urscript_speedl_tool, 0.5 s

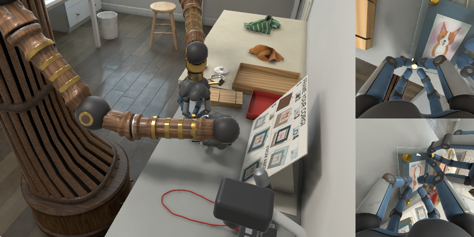R 152 771 873, 0 67 75, 69 -54 48, 28, tips 0 -23 178, 24 0 179, 0 24 179, -24 0 179. L 78 780 984, 0 100 0, 85 0 -53, 26, tips 0 23 179, 22 -2 178, 0 -23 179, -23 0 178. Base. Camera 822, 1 63 77, 100 -2 0

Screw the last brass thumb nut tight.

speedl(in_tool([0.000, 0.000, 0.000, 0.00, 0.00, 0.00]), a=5) # right
rq_move(208) # right
set_thumb([0.000, 0.000, 0.000]) # right
set_index([0.000, 0.000, 0.000]) # right
set_middle([0.000, 0.000, 0.000]) # right
set_ring([0.000, 0.000, 0.000]) # right
speedl(in_tool([0.004, 0.001, -0.001, 0.00, 0.00, -0.68]), a=5) # left
rq_move(221) # left
set_thumb([0.000, 0.000, 0.000]) # left
set_index([0.001, 0.002, 0.001]) # left
set_middle([0.000, 0.000, 0.000]) # left
set_ring([0.000, 0.000, 0.000]) # left
set_base([0.000, 0.000, 0.000])
